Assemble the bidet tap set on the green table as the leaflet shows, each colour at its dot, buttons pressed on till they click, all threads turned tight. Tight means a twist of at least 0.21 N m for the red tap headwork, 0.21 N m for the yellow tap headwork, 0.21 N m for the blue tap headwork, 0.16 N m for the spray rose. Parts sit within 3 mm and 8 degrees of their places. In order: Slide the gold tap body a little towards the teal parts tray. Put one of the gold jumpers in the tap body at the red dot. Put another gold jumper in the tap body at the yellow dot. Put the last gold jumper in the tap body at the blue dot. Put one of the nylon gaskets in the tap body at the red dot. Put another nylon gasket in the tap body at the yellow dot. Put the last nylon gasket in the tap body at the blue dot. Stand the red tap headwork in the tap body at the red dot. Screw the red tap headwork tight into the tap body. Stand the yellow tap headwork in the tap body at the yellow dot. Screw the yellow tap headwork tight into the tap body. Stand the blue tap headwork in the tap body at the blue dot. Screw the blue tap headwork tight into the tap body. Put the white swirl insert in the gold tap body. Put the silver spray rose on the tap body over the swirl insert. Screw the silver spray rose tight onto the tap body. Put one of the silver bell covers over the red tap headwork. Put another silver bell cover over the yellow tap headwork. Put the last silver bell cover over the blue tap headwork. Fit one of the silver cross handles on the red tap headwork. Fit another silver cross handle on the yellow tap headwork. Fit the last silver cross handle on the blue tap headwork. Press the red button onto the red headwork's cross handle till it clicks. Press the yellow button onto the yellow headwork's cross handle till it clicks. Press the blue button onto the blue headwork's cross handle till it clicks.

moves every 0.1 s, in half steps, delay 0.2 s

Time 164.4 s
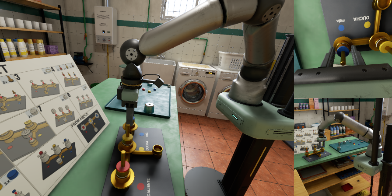C523 R487568352500600500521500402040e568470357

R500498500500386500500e491486526
R500498498500388500500
R502500500500386500500
R498500502500386500500
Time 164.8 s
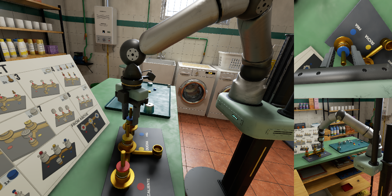C523 R487568352500600500589500454040e566466364

R500500500500388500500e487490529
R500500498500406500460
R500500500500450500500
R498500500500486500500
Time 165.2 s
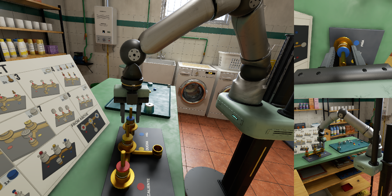C523 R487568352500600500597500526035e564464369

hold
R498500500500518500500
R498500500500560500500
R498500500500594500500e513508471
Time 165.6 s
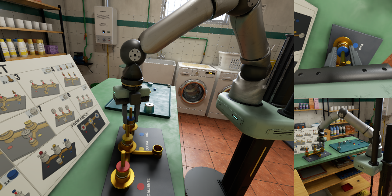C523 R487568352500600500593500538029e563464371

R498500500500606500500
R498500500500608500500
R498500502500608500500e514514467
R500500502500608500500
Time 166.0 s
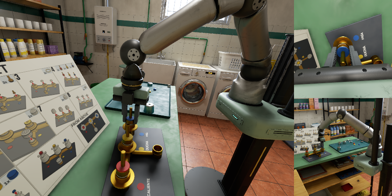C523 R487568352500600500596500471029e565465367

R500500500500608500500
R500500500502606500500
R500500500502606500500e512520469
R500500500500606500500
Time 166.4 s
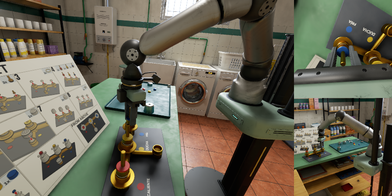C523 R487568352500600500544500410029e567468360

R500500500500606500500
R500500500502604500500e511524471
R500500500502606500500
R500500500500606500500
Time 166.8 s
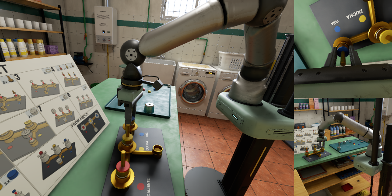C523 R487568352500600500465500406029e570472354

R500500500500604500500e509524474
R500500500500606500500
R500500500502606500500
R500500500502600500500
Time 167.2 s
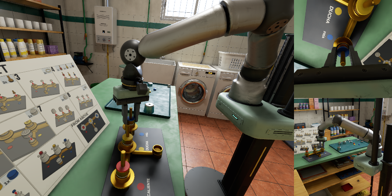C523 R487568352500600499404500471029e572478347

R500500500500588500500e505524483
R498500500500574500500
R498500500500566500500
R500500500500562500500
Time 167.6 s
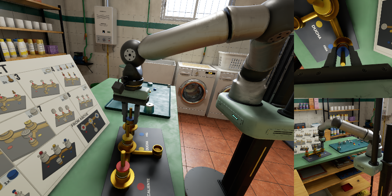C523 R487568352500600500407500536029e573483344

R500500500500558500500
R500500502500556500500e502516489
R500500500500550500500
R500500500500540500500
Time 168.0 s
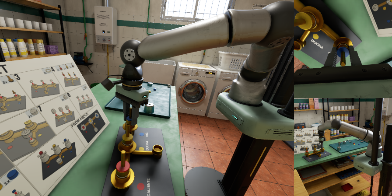C523 R487568352500600500431500572030e574485342

R500500500500522500500
hold
hold
R500500500500502500514
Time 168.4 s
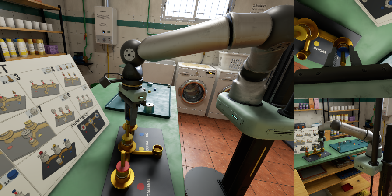C523 R487568352500600500444500583029e574486341

hold
hold
hold
hold
hold
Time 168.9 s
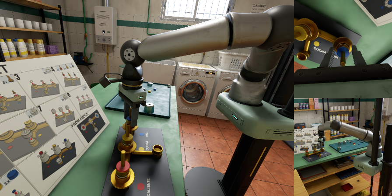C523 R487568352500600500445500584043e574486341

R500470500
R500438502500498500484
R504410511500490500500
R510402529500480500500e516448519
R525428564500470500500e520446520
